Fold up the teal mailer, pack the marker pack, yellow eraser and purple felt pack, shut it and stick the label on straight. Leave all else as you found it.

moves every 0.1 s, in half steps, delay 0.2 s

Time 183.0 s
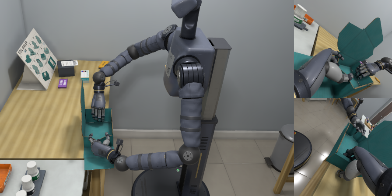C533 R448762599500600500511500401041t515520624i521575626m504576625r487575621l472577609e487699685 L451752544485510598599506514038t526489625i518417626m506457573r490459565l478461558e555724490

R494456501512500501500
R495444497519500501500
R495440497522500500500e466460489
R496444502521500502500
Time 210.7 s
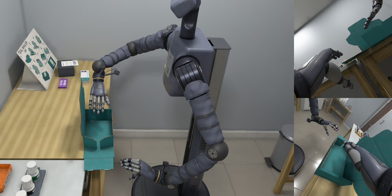C533 R448740592502599487509487401030t556604574i527643597m504653602r482645597l460622586e485694688 L489774510408537508537593497096t515512623i521394624m504394625r487394622l472396602e585715490

Le525514560
Le519514561
Le513514562
Le511514563
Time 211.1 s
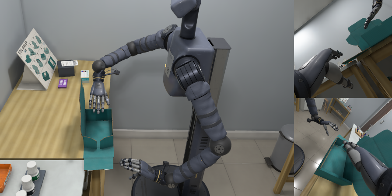C533 R448740592502599487509487401030t556604574i527644597m504653602r482645597l460623585e485694688 L489774510408537508537593497096t515512623i521394624m504394625r487394622l472396602e591718502

Le505514564
Le502512554
hold
hold
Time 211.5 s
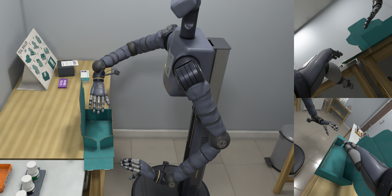C533 R448740592502599487509487401030t556604574i527644597m504653602r482645597l460623585e485694688 L489774510408537508537593497096t515512623i521394624m504394625r487394622l472396602e593721515

hold
hold
R499500497 Lt500498501i500501500m500501500r500501500
R501508484496500499500 Lt500486501i500509501m500509500r500509500l501506503
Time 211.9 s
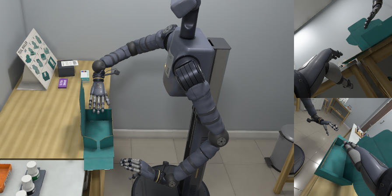C533 R448740592502599487509487401030t556604574i527644597m504653602r482645597l460623585e485694688 L489774510408537508537593497096t515512623i521394624m504394625r487394622l472396602e593722519

R505518465491500499500 Lt500483501i500513501m500512500r500512500l501509504
R509530441487500498500 Li500514501m500512500r500512500l500508504
R509540422484500499500 Lt500489500i500512500m500512500r500512500l500505502
R512546411481500499500e499542441 Li500510500m500512500r500512500l500509503
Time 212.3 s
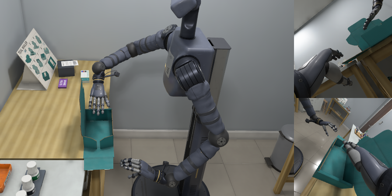C533 R448742588502599484509483402030t556604574i527644597m504653602r482645597l460623585e485696686 L489774511408537508537593497084t515500625i521403625m504401625r487401622l472401605e593722519

R511546409481500499500 Lt500493500i500501500m500501500r500506500l500507503
R512550414486500500500 Lt501484499i500505500m500502500r500504500l500508502
R509554426490500500500 Lt500499500i500501500m500501500
R506552451494500501500 Lt500493500i500507500m500506500
